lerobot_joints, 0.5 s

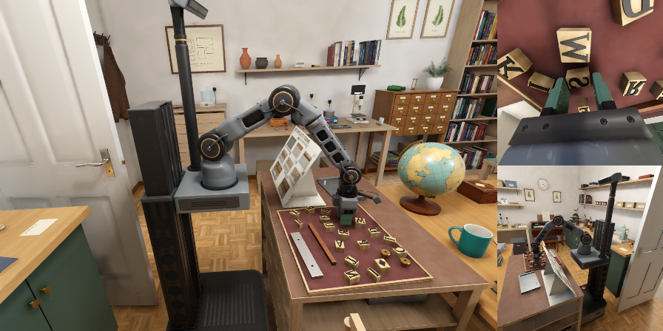R joints 19 51 92 0 37 -7, 534 -161 35, 1 -1 -100, -19 -98 0, 41. Torso joints 578. Base. Camera 153 -907 574, 3 93 -38, 100 -5 -3
{"j1.pos": 18.7, "j2.pos": 51.2, "j3.pos": 91.6, "j4.pos": -0.3, "j5.pos": 36.6, "j6.pos": -7.2, "grip.pos": 43, "t1.pos": 577.6, "forward.pos": 0.0, "left.pos": 0.0, "turn_left.pos": 0.0}

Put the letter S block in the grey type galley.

{"j1.pos": 18.7, "j2.pos": 51.3, "j3.pos": 91.5, "j4.pos": -0.3, "j5.pos": 36.6, "j6.pos": -6.8, "grip.pos": 29, "t1.pos": 577.5, "forward.pos": 0.0, "left.pos": 0.0, "turn_left.pos": 0.0}
